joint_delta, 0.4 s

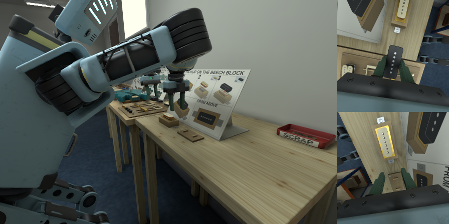R joints -31 135 67 109 107 -82 157, 491 -225 103, 1 0 -100, 99 -16 1, 45. L joints 135 22 -96 89 -69 78 -34, 527 28 115, -4 -25 -97, -99 16 0, 35. Torso joints 354. Base. Camera 23 -746 285, 60 75 -28, 78 -63 -3

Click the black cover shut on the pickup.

R544365460512480457383503 L488365508426486482561465 B500500500
